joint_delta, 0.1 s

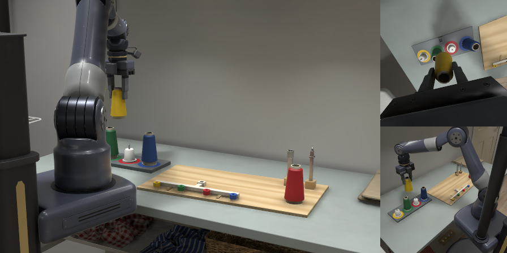R joints -39 39 64 0 78 27, 466 332 242, 0 -1 -100, 22 -98 1, 43. Torso joints 462. Camera -758 -1106 544, 73 65 -21, 67 -74 0

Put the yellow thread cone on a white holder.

R451536435503528549494
